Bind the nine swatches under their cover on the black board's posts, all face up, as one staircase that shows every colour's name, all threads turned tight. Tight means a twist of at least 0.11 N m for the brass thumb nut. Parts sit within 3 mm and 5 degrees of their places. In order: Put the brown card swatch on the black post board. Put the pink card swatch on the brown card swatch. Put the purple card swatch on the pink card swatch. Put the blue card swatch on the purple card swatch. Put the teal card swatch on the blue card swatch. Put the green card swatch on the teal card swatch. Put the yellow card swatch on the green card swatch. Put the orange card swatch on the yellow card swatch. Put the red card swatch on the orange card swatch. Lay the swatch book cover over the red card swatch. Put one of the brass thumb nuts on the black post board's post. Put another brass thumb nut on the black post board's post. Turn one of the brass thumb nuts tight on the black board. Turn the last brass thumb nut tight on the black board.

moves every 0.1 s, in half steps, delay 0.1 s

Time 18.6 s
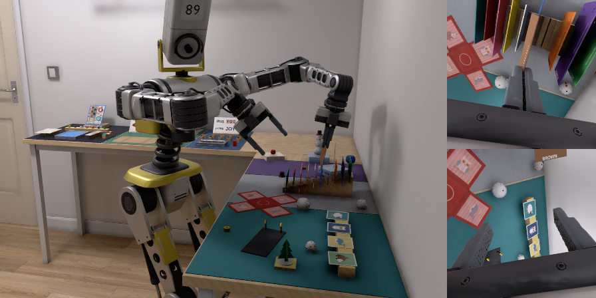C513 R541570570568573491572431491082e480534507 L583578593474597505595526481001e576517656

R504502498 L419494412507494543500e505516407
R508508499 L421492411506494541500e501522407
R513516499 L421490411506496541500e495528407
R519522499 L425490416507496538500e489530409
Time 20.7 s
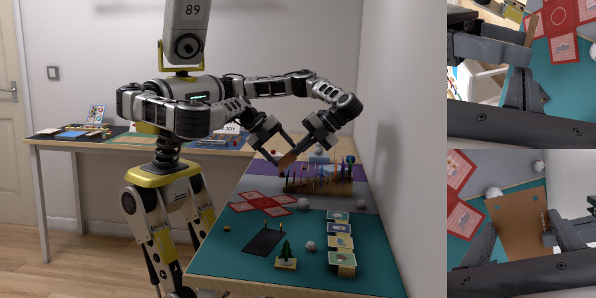C513 R551580568569572491571430490069e481540508 L554575560428569509569572491001e573527624

hold
hold
hold
L502498499
R496502502 L508492499
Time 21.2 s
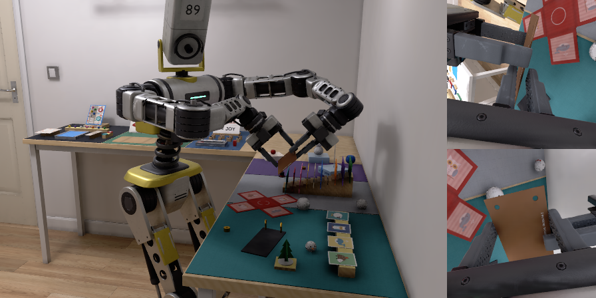C513 R551580568569572491571431490069e481540508 L554575560428569509569572491014e573527624

R491508499 L517484500
R481520486499504507500 L524480501
R473532466499508518500 L526482507500500496500
R468540433499516530500 L523500530498502486500
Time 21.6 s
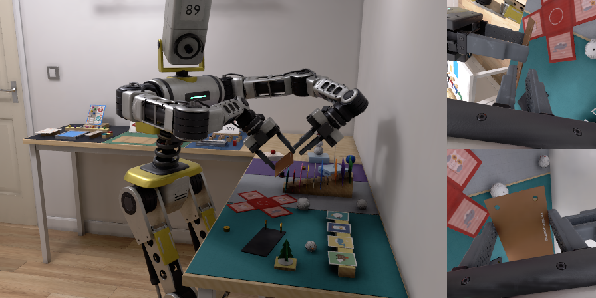C513 R548583566566574489574433489069e480541507 L558572560429569509569572491014e573527623

R467544408498522542500 L520522554495502478500e516476567
R467550399497524546500 L519538574494504470500
R469554398497524546500 L519542585495504465500
R468560401498522544500 L520544587494504464500
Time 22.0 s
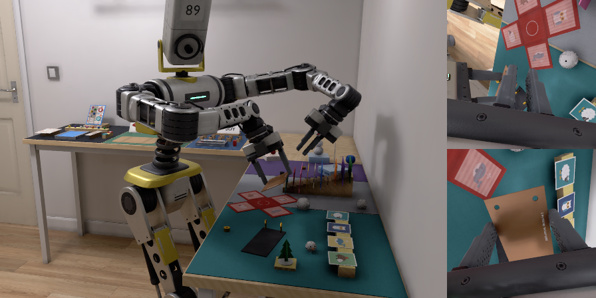C513 R540594544534592480589461475069e473541502 L563578575445583508582555487014e576521640

R470564404498522542500 L521544589494506464500e501486599
R470560406498522542500 L523546594495506461500e494488602
R472554410498522542500 L526548600494506459500e486496609
R476538426497518534500 L524548602493506457500
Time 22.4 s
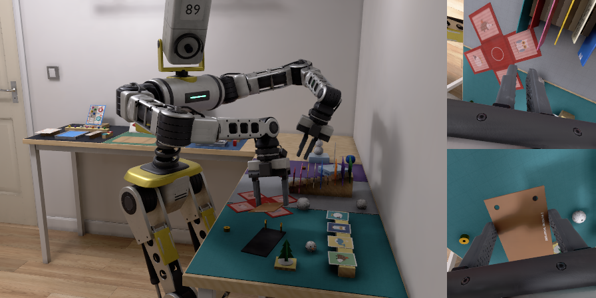C513 R534606526504597476591486462069e471543501 L567587593468595505593532482014e576519657

R483522447497512525500 L522544597492506460500
R491508473499506513500 L516532571494504470500
R497504493 L509520544497502482500
L506510519501502491500
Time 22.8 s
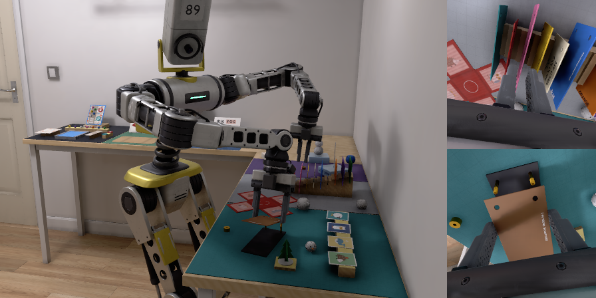C513 R531610517487596476589500455069e473545502 L571595610493600500597507478014e571523679

hold
hold
hold
R504500505499502498500 L500500500
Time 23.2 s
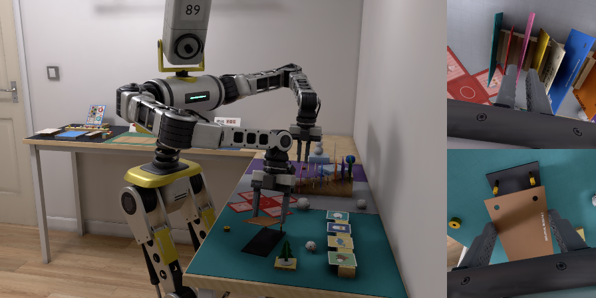C513 R531610517487596476589500455069e473545502 L572596612496600501597504477014e570524681

R507502508 L500502500
R507506512500502500500 L500504500
R506506510 L500506500
R503506507 L500508500
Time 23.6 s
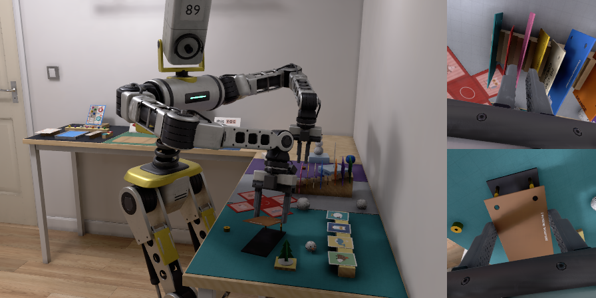C513 R533611519487596476589500453069e475545503 L572597612496600501597505477014e570524681

R502508504 L500508500
R501508502 L500510500
R502506499 L498514501
R499506498 L498516501
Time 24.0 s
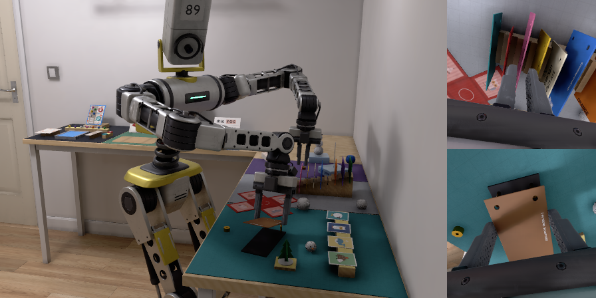C513 R533613519487596476589500453069e475546504 L572599612496600501597505477014e571525681

R499506498 L498516501
R500508500 L500514500
R501508502 L500514500e502514499
R502508504 L500512500
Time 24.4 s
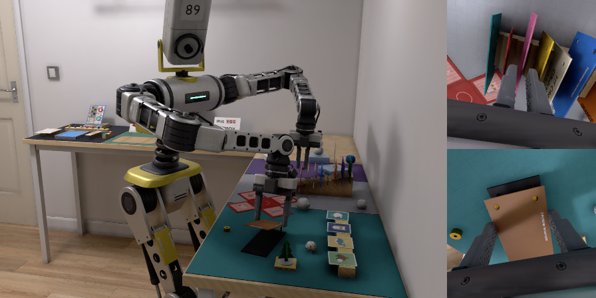C513 R533614519487596476589500453069e475547504 L571602612496600501597505477014e571527680

R502506504 L500510500
R501508502504500498500 L500508500
R500512500507500495500 L500506500
R499520498516500491500 L500504500
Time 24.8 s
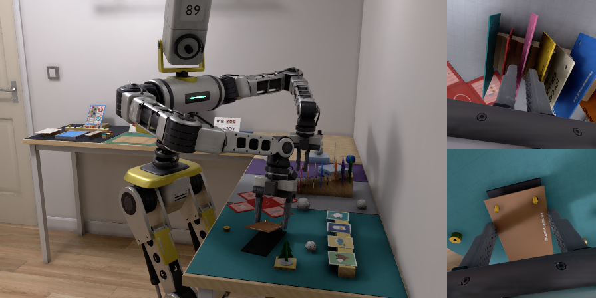C513 R533616520489597478589500453069e474548504 L571604612495600501597505477014e571528680

R499526498525500488500
R499526498529500486500 L500502500
R499520498526500485513 L500500500500498500486
R499510498518500491500
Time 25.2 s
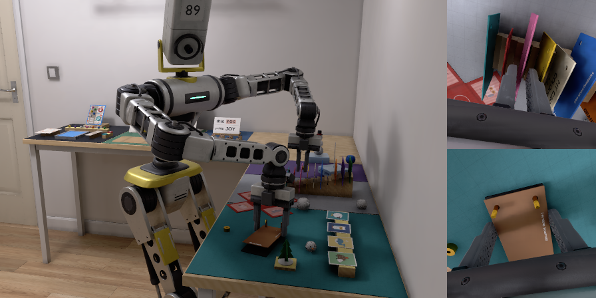C513 R533621519499600497589500454082e466552500 L571604612495600501597505478001e571528680

hold
hold
hold
R500490500 L500488500
R501474502 L502474499
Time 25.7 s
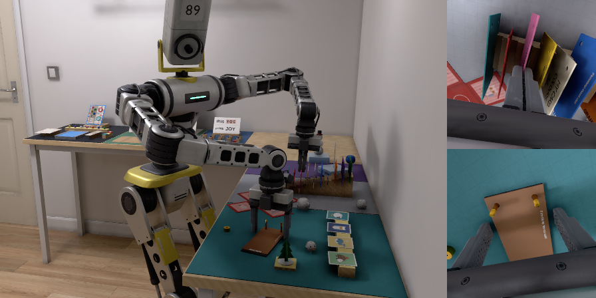C513 R533622519500600500589500454082e465552499 L571604612495600501597505478001e571528680

R502450504499500498500 L502452499
R501428508498498496500 L502436499
R504412526497494488500 L500430496501500502500
R508406546494492481500 L498436486502500506500
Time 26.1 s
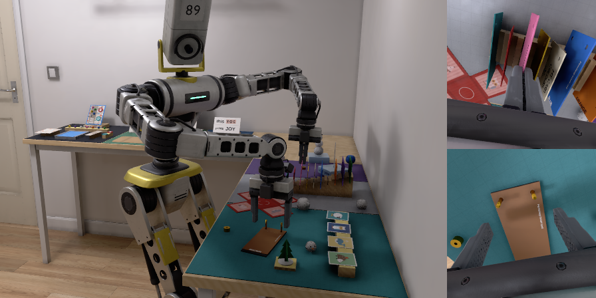C513 R533612520501600499589498454082e464548498 L572595612496600501597505478001e570526682

R513412564491488473500 L490452465503498514500
R515416574490486470500 L481470443503498524500e521472435
R515420578491484467500 L472480421505496535500e526474410
R515420580491484467500 L465482404508494540500
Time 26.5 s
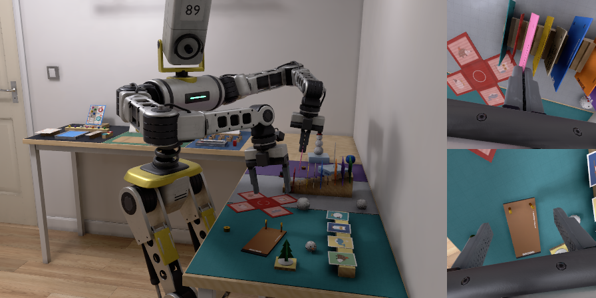C513 R536590535523597493590476464082e464539497 L569584603482598503596518479001e574520669

R516426582491484467500 L461482395507494545500
R518432581491484467500 L461480393505494545500
R518448581490484465500 L461478393505494545500e503516380
R520466580490484465500 L463478394507494545500
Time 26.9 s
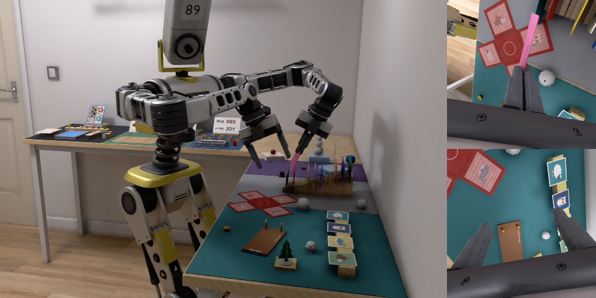C513 R539576550545589491586455475082e469534499 L562580583455589507588546485001e577521650

R525490576490484470500 L468480405507496538500
R529508566491486473500 L475484424505496533500
R525516546494492481500 L486488454502496521500
R518514523498496490500 L494494479
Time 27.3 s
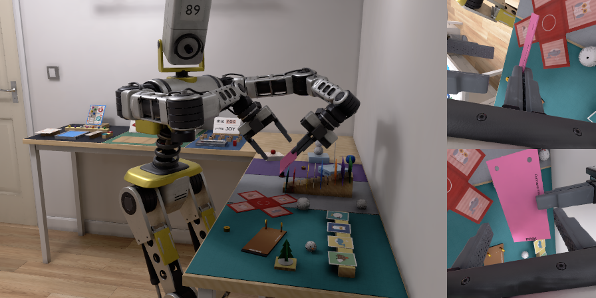C513 R544573566565576491575435489082e478534506 L554576563431572510571570490001e574527627

R509508507
R503504501
hold
hold
